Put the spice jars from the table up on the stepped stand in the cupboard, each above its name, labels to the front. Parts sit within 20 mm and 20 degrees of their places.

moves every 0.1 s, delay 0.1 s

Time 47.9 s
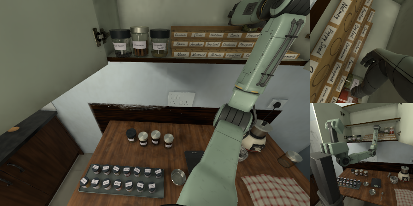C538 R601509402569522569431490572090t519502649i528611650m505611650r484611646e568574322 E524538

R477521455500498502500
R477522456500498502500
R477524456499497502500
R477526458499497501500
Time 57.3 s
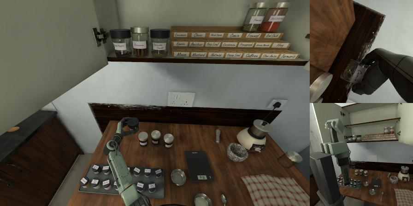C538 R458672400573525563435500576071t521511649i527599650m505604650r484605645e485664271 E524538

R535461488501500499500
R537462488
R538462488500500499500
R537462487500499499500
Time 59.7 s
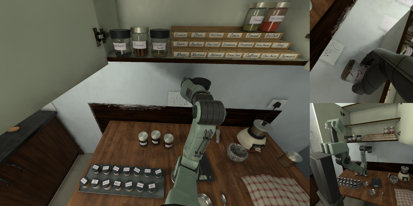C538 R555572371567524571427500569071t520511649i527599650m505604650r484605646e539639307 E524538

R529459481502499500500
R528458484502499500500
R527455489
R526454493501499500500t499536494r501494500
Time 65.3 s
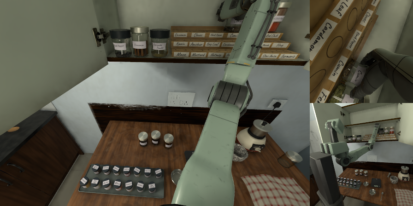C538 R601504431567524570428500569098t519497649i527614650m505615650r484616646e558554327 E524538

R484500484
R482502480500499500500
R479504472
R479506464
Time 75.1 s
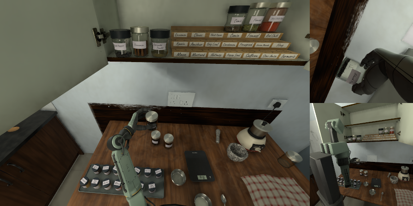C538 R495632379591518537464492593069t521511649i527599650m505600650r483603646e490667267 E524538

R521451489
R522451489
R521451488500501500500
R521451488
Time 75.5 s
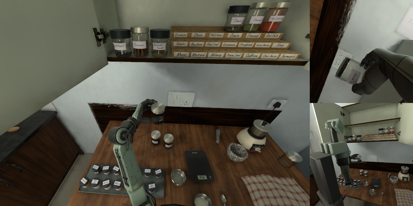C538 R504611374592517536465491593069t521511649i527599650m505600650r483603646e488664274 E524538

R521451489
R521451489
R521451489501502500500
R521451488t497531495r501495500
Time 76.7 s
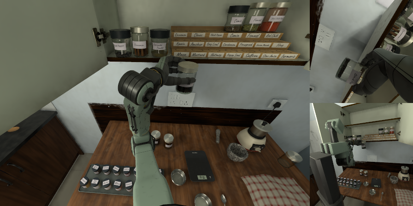C538 R532546361593518533469491595069t519511649i527599650m505600650r484604646e485621327 E524538

R521453506501501499500
R520457508
R517463510500501500500
R514471510
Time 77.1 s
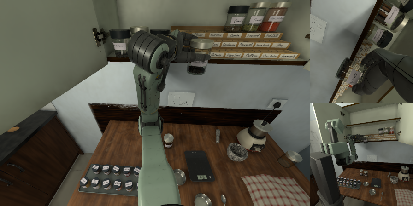C538 R541526365593517531470491595069t519511649i527599650m505600650r484604646e494599338 E524538

R508482506
R503493502
hold
hold
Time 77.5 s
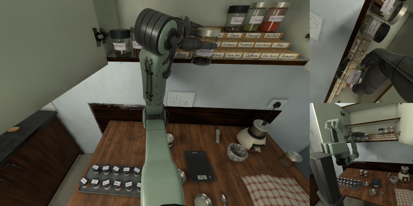C538 R544520367594518531470491595069t519511649i527599650m505600650r484604646e499591341 E524538

R505490505500500499500
R511480512t499531495i500484498m501490498r500495500
R517474520
R520473526
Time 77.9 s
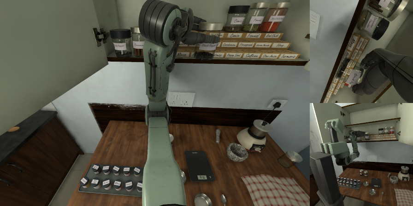C538 R547515371594517530471492595069t519511649i527599650m505600650r484604646e502587341 E524538

R522473533501500499500
R522475538t500530496i499485499
R522479542501499498500m501491499
R522482543502499497500
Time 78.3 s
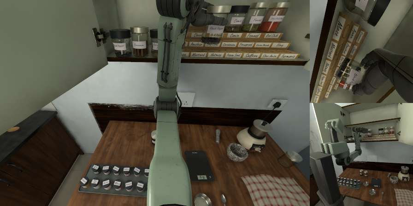C538 R557503386594517530472492595069t519511649i527599650m505600650r484604646e511578343 E524538

R522485544502499496500
R521488544502499496500
R518490541
R515491538502499498500
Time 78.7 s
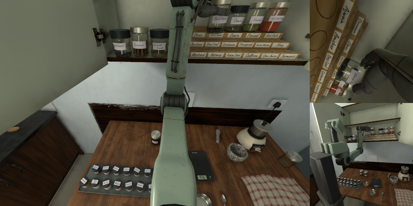C538 R566497405595512530471491595069t520511649i527599650m505601650r484604646e518573342 E524538

R514493537
R514494537501499500500
R514497536500499501500
R513499533499499502500
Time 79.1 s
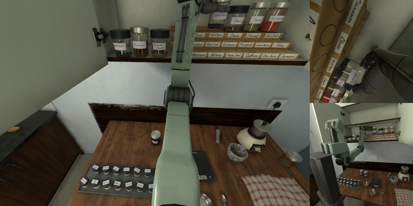C538 R573495422595512529472490595069t520511649i527599650m505601650r484604646e522565342 E524538

R511503527499499503500
R508506520499500502500
R504510511500500501500
R501510504500499501500
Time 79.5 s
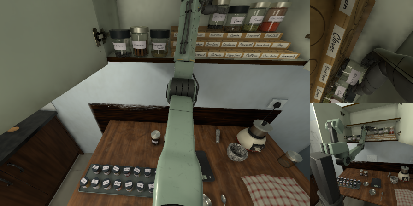C538 R577497433594517528473491596069t520511649i527599650m505601650r484604646e524557341 E524538

R500507501
R500501500
hold
hold
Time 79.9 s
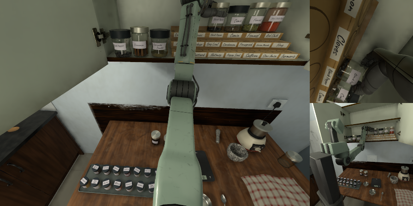C538 R578500434594517529472491596069t520511649i527599650m505601650r484604646e524559341 E524538

Rt500516499i500492499m500495499r500498500
Rt499500500i500499500m500499500r500500501
Rt500499500i500501500m500501500r500501500
R500500499
Rt501500500i500501500m500501500r500501499
Ri500501500m500501500r500501500
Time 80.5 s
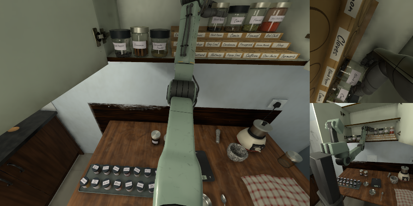C538 R578500434594517529472491595074t519509649i527601650m505602650r484605646e524559341 E524538

Rt500496500i500505500m500505500r500505500
Rt500492500i500509500m500509500r500510500
Ri500509500
Rt500496500i500505500m500504500r500504500
Rr500499500
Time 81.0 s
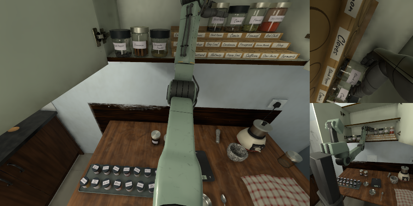C538 R578500434594517529472491596088t520502649i528609650m505609650r484614646e524559341 E524538

Rt500501500r500497500
Rt500501500m500502500r500497500
Rr500497500
hold
Rm500503500
hold
R496500500
R489501498
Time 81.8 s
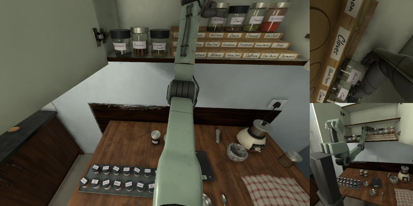C538 R577500434594517529472491595089t520502649i528611650m505610650r484611646e524559341 E524538

R482501496
R478502493m500500499
R475503487500499500500m500499500
R473506479m500498500
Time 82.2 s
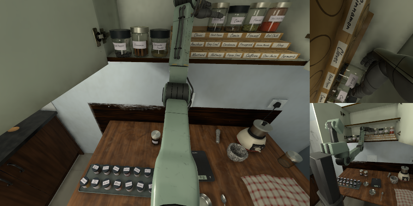C538 R569500431594517530471491595090t520502649i528611650m505612650r484611646e520562342 E524538

R474509471501499500500
R477511464
R480513458501500501500
R484515453501500502500
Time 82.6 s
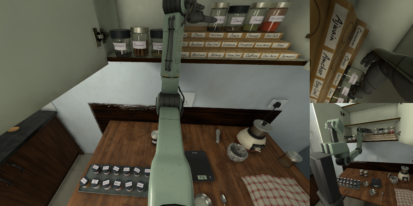C538 R558505417593516533469490594090t520502649i528611650m505610650r484611646e514573343 E524538

R487517450501500502500
R488519450501501502500
R487520451
R485521452500501502500
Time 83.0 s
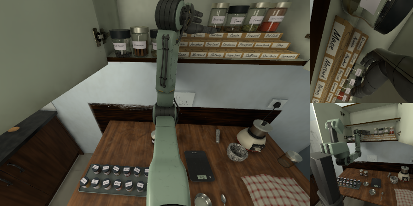C538 R552512396592517534468487594090t520502649i528611650m505610650r484611646e510586342 E524538

R484522453
R484524454501502501500
R484527457
R484531461
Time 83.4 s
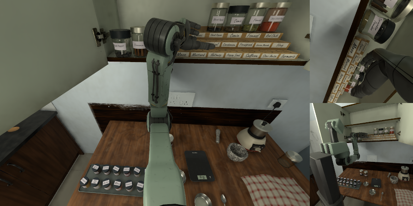C538 R545523376592517535468485593090t520502649i528611650m505610650r484611646e504596340 E524538

R484534468499502501500
R484537475
R485540482498503501500
R485543489
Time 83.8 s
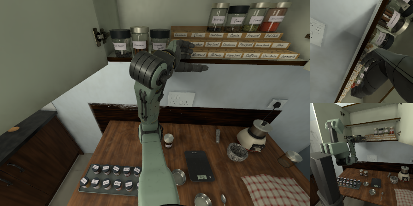C538 R538538363593517534469485594090t520502649i528611650m505610650r484611646e494609334 E524538

R485546497498502500500
R486549504498502500500
R487551508498502500500
R487552511498501499500
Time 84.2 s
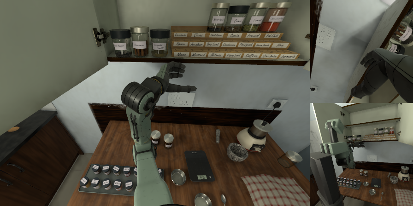C538 R531559362593518531472487595089t520502649i528611650m505610650r484611646e487630321 E524538

R487552513498500499500
R488551513
R488551514499499499500
R488551514498499499500
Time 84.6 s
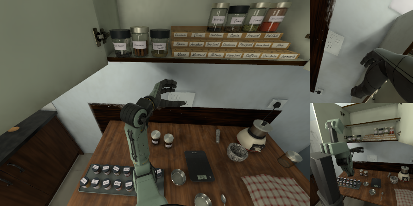C538 R526581367594518530472489595089t520502649i528611650m505610650r484611646e488650301 E524538

R488551514498499499500
R488551514499498499500
R488551514499498499500
R489551514
